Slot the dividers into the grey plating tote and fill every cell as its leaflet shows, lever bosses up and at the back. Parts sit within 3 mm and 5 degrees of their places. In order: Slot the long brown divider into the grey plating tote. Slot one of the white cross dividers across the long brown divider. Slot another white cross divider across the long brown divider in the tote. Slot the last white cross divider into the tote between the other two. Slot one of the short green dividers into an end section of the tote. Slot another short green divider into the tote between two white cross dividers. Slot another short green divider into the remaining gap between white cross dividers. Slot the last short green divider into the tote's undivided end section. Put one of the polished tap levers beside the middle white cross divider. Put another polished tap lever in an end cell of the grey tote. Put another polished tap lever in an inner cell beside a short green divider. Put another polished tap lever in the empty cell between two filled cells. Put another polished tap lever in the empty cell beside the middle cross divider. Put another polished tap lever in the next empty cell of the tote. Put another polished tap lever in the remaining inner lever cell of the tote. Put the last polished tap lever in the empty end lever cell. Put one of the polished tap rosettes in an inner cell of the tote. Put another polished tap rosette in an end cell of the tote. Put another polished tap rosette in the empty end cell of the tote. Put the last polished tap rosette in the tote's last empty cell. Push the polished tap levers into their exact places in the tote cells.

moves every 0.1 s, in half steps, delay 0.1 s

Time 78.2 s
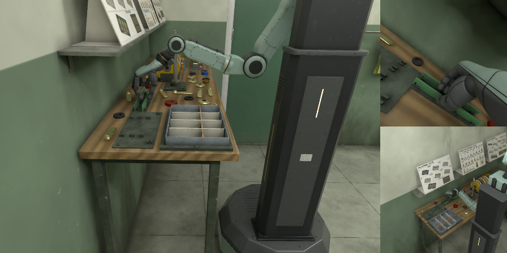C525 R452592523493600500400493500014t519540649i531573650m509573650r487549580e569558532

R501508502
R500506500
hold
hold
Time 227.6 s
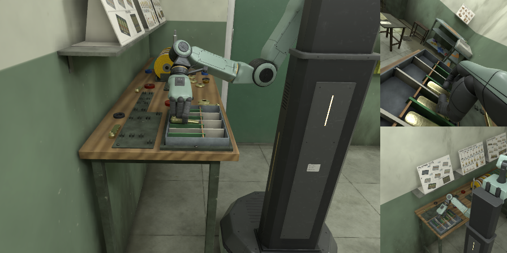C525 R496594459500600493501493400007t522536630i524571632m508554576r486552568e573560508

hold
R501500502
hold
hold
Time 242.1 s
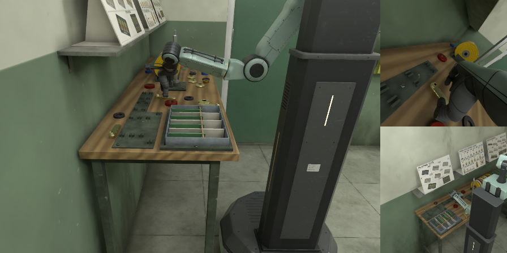C525 R470598548498599510472490596023t522527629i522586631m508552589r486548580e569559516

R503500500500428503500
R502500499498432501500
R502500499498436501500
R502500499498438501500
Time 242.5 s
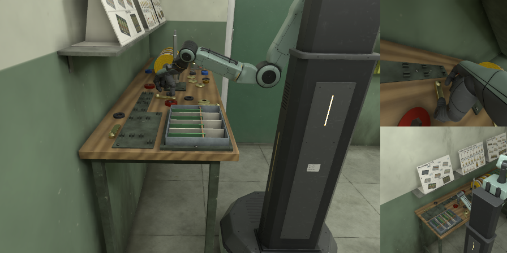C525 R471598548493600507426490567023t522527629i522586631m508552589r486548580e583565520

R503500500498438501500
R500500500498440501500
R500502500498440501500
R500502500499440498500
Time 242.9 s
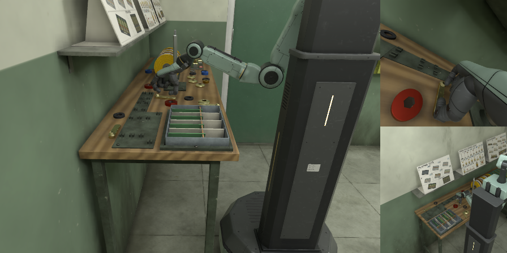C525 R471598547491600504406490531023t522527629i522586631m508552589r486548580e587566524

R500500500499438498500
R498500501499436498500
R501502502499434496500
R500500500499430496500
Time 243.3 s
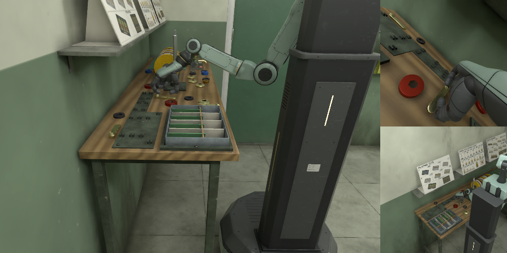C525 R471598547491600500403491479023t522527629i522586631m508552589r486548580e583564530

R499500498500426497500
R499500498500422497500
R500500500500426494500
R500498500500432494500
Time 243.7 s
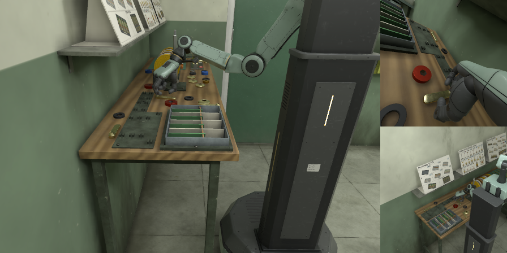C525 R471598546494600498429494430023t522527629i522586631m508552589r486548580e570557538

R500498500502444496500
R499498498500456497500
R500498497500468497500
R502498499500480497500
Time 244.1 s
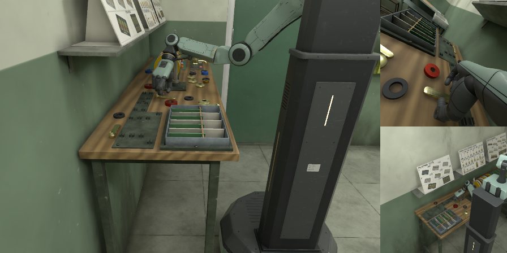C525 R471598547497600497461496408023t522527629i522586631m508552589r486548580e557546544

R502500499500490497500
hold
R500500500500500500500
hold
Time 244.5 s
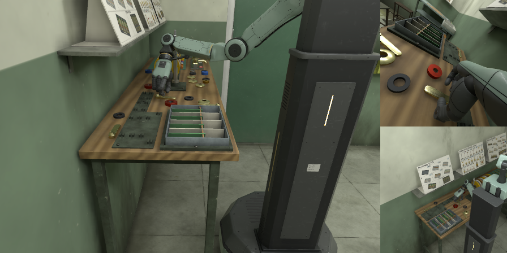C525 R471598546499600497474497403023t522527629i522586631m508552589r486548580e554543545

Ri500499500
R500504503500496500500t500504500i500496500
R497510505500488500500t501505500i501495500
R497514505500486500500i501495500
R498518504500490500500i501495500
R500516503t500502500i501495500
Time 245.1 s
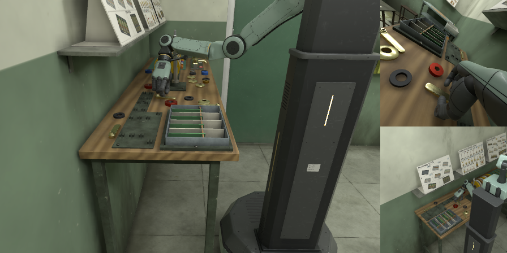C525 R471600547499600497481497402017t522531629i523581631m508552589r486548580e551540546

R500510500i500495500
R502504499t499503500i500495500
Rt499503500i500495500
Rt500504500i501495500
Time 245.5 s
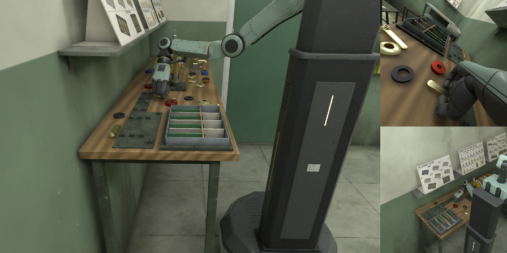C525 R471603547499600497483497402011t522533629i524575631m508552589r486548580e550539546

Rt500504499i500495500
Rt500504500i500500499
Rt500501498i500497498
Rt501506497i502492496m500500497r500500497
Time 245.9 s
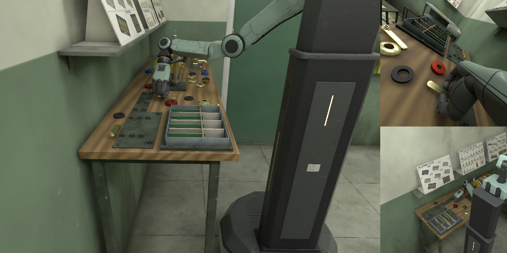C525 R471603547499600497483497402006t522537629i524572631m508552589r486548580e550539546

R500502500t501510495i502488494m500499496r500500496
Rt501512495i502488494
Rt501513495i502487494m500500496r500500497
Rm500500496r500500497
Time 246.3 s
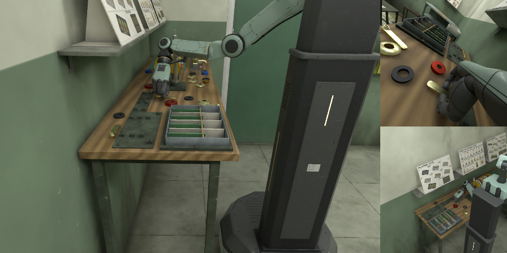C525 R471603547499600497483497402006t522536629i524571631m508551586r486549576e550539546

Rm500500496r500500497
Rm500500496r500501497
R500490497t502513494m500500496r500501497
R504470492500498500500
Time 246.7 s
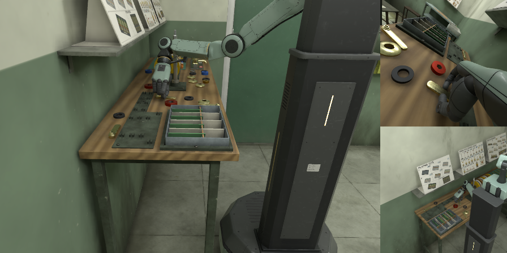C525 R471603547499600497483497402006t522536629i524571631m508551582r486549573e550539546

R508458469502494499500m500501497r500501497
R518458441502490496500
R526464413500488494500
R532468392499486493500m500502499r500502498
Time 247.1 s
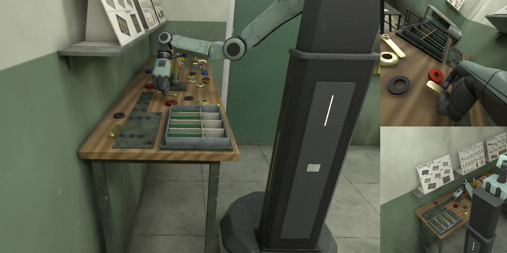C525 R473595540500600498487498401006t523536630i524571631m508552577r486550569e552542542

R534470382498490494500
R533472378495500497500
R533476378489512499500
R532478376486522502500
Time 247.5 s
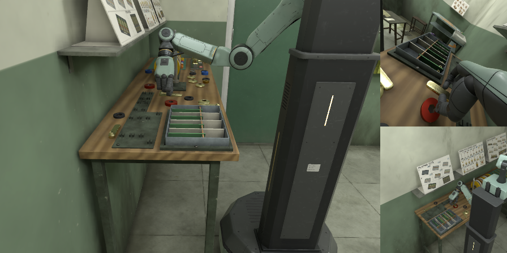C525 R480589515504600497492497400007t523536630i524571631m508554576r486552567e557550530

R529482376484528503500
R531486375485528504500
R531494375490518503500
R531502375495504504500
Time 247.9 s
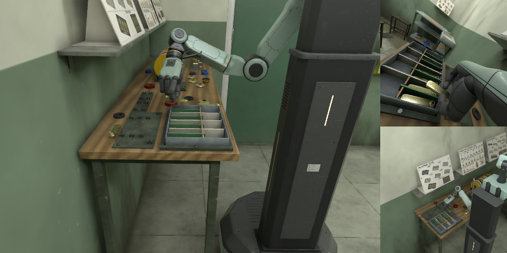C525 R486585488500599487474488404007t523536630i524571631m508554576r486552567e571559520

R530510381500490503500
R528514393503480503500
R523516413507476502500
R519514429507474502500
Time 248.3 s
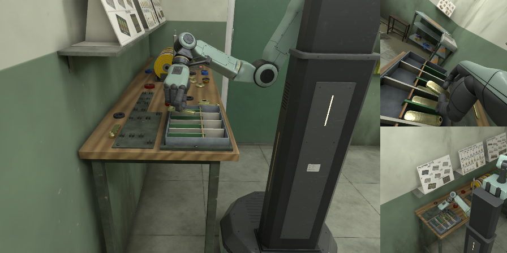C525 R493587462499599488479488403007t523536630i524571631m508554576r486552567e575562511

R513510450506478500500
R508506469503486500500
R504502483503494500500
R502500493500498500500
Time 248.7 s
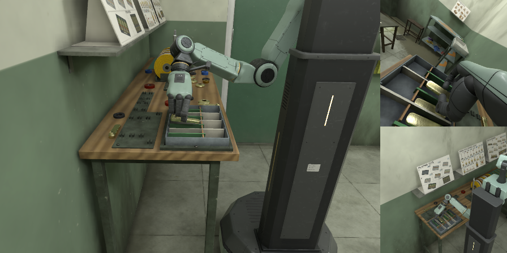C525 R496590450500600493495493400007t523536630i524571631m508554576r486552567e573560505

R500498500
hold
hold
Rt500513494i503487493
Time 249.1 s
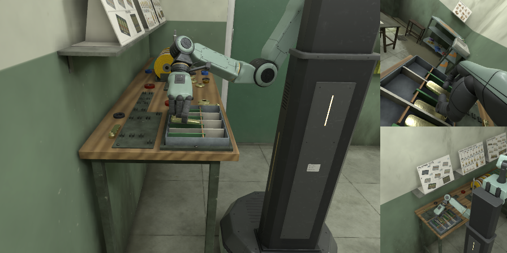C525 R496590450500600493496493400007t523536630i524571631m508554576r486552567e572560505

R500500500
R500508500
R500516500500498500500
R501518502
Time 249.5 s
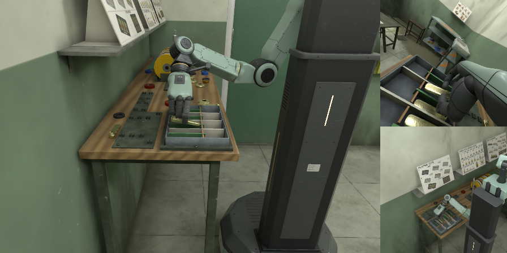C525 R496591450500600493496493400007t522536630i526570631m508554576r486552567e572560505

R500516500
R500512500
R500506500
hold
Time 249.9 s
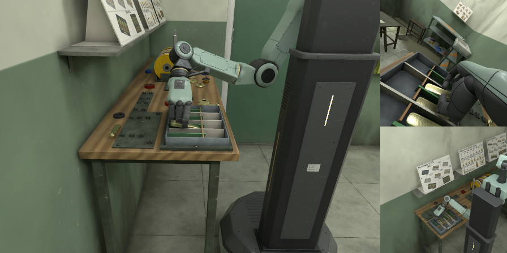C525 R496594450500600493497493400007t522536630i526570631m508554576r486552567e573560505

hold
Rt502512494i501489493
Rt501506497i500495497
Rt500499500i501500500
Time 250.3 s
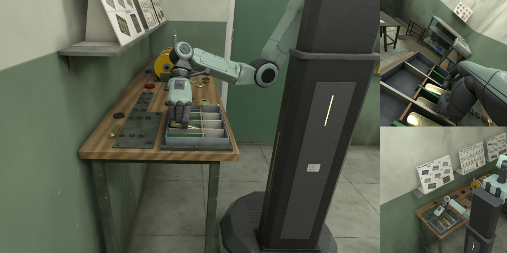C525 R496595450500600493497493400007t522536630i526570631m508554576r486552567e573560505

Ri500501500
Ri500501500
Rt500498500i499505500m500499504r500498504
Rt500495500i498508500m500498508r500498506
